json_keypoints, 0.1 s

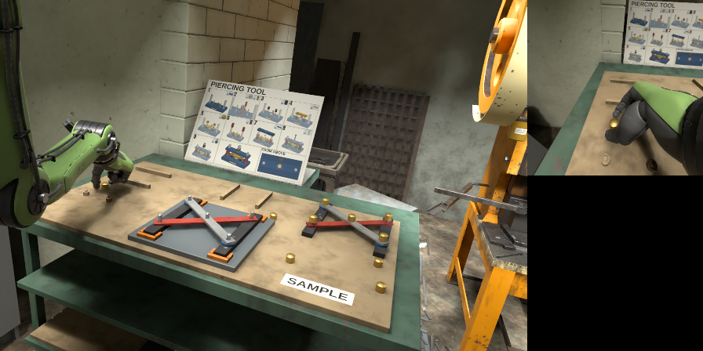R 549 -112 30, 26 43 -87, 86 -51 0, 16, tips 15 25 124, 15 68 125, 6 44 74, -10 40 66. Base. Camera -385 -508 427, 94 -1 -34, 2 -99 10
{"arm": {"points": [518.6, -163.6, 134.2, 533.7, -103.1, 30.2, 564.7, -121.5, 30.2], "thumb": [15.2, 24.9, 124.2], "index": [15.3, 68.4, 125.4], "middle": [6.2, 43.5, 74.0], "ring": [-9.8, 40.2, 65.9]}, "base": [0.0, 0.0, 0.000]}

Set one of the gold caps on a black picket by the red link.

{"arm": {"points": [519.6, -164.2, 133.3, 534.5, -103.5, 29.3, 565.7, -122.0, 29.3], "thumb": [15.4, 24.2, 123.9], "index": [15.1, 68.8, 125.4], "middle": [6.1, 43.5, 74.0], "ring": [-9.8, 40.2, 66.0]}, "base": [0.0, 0.0, 0.001]}
